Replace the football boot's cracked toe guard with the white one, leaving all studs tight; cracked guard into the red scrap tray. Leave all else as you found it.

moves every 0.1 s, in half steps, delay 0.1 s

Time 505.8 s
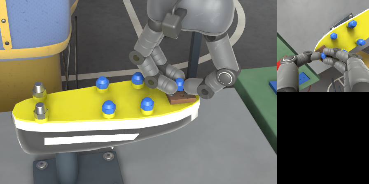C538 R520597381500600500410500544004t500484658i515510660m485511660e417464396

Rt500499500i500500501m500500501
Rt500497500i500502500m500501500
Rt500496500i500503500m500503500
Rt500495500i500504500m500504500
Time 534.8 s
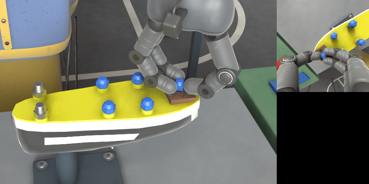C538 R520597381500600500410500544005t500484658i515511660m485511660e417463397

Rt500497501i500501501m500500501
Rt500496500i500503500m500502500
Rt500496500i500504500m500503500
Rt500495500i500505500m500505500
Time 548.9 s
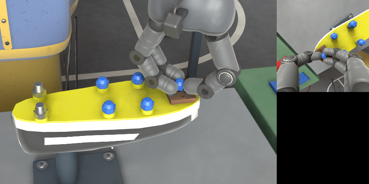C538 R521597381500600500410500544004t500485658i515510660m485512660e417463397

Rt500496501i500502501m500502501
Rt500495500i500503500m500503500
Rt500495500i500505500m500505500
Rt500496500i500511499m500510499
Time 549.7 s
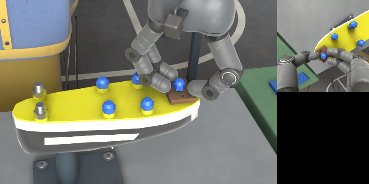C538 R520597380500600500410500543021t500478658i515521660m485522660e417463397

hold
R500496503500504500500
R500496503500506500500t500504500i500496500m500496500
R500498503500506500500i500495500m500495500
Rt500504500i500495500m500495500
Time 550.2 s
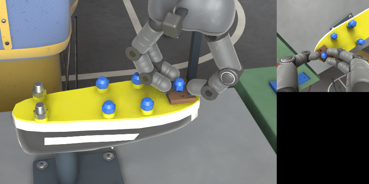C538 R521597381500600500411500546017t500480658i515519660m485519660e417464396

Rt500503500i500495500m500495500
Rt500503500i500495500m500495500
Rt500503500i500495500m500495500
Rt500504500i500495500m500495500
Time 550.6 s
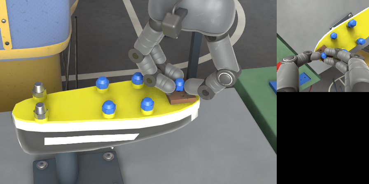C538 R521597381500600500412500547006t500484659i515512660m485512660e417464396

Rt500499500i500501500m500495500
R500498503498498499500t500500499i500499500m500498500
R500498503498496499500t500502499i500498499m500498499
R499498502500496500500t500504498i500496498m500498498
R499498502500496500500t500503499i500498499
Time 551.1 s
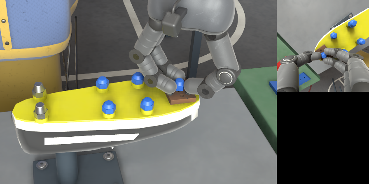C538 R521597381500600500411500545005t500484659i515512660m485511661e417463396

R500498503500496500500t500500499i500499500m500499500
Rt500498500i500502500m500501501
Rt500497500i500503500m500503500
Rt500496500i500504500m500504500
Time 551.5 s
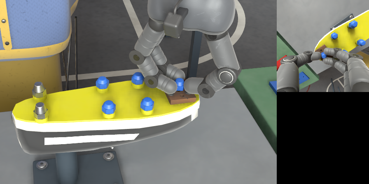C538 R521597381500600500410500543006t500484658i515512660m485511661e417463397

Rt500495500i500505500m500505500
R499498502t500496500i500508500m500509500
Ri500506500m500506500
Ri500503500m500504499
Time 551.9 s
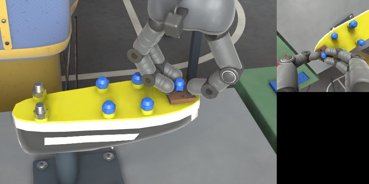C538 R521597381500600500410500543018t500478658i515519660m485519661e416463397

hold
hold
R499498502500504500500
R500498500500508500500t500506500i500496500m500496500
Ri500495500m500495500
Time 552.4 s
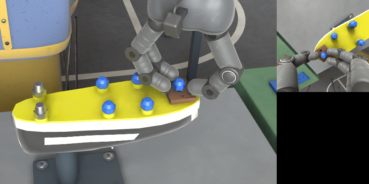C538 R520597381500600500410500544021t500478658i515521660m485521660e416463396

Ri500495500
Rt500504500i500495500m500495500
Ri500495500m500495500
Rt500503500i500495500m500495500
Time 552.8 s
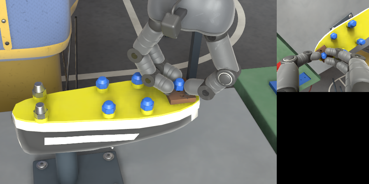C538 R521597380500600500411500546009t500484659i515515660m485516660e416464396

Rt500498500i500495500m500495500
Ri500495500m500494500
Ri500500499m500494499
R500500503500496500500t500502499i500499499m500499499
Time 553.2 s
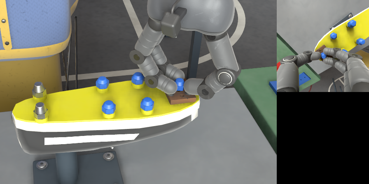C538 R520597381500600500411500546005t500483659i515510661m485511661e416464396

Rt500505498i500498498m500499498
R502498501500496500500t500504498
Rt500501500i500499500m500499500
R500498503500498500500t500497501i500501501m500500501
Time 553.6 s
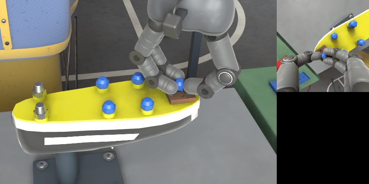C538 R521597381500600500410500544004t500484658i515510660m485512660e416464396

Rt500496501i500503501m500501501
Rt500495500i500504500m500503500
Rt500494500i500505500m500504500
Ri500510499m500510499
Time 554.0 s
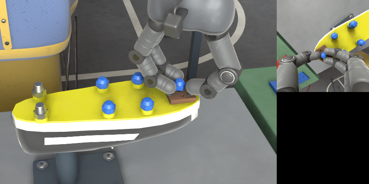C538 R521597381500600500410500543011t500480659i515513661m485513661e416464396

R499498502t500499499i500507499
Rt500501500m500505500
Rt500501500i500501500m500501500
hold
hold
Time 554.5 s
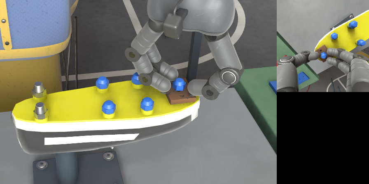C538 R521597381500600500410500543021t500478659i515521660m485521660e416464396

R499498502500504500500
R499498502500506500500t500505500i500496500m500495500
Ri500495500
R500498503500502500500t500505500i500495500m500495500
Rt500503500i500495500m500495500
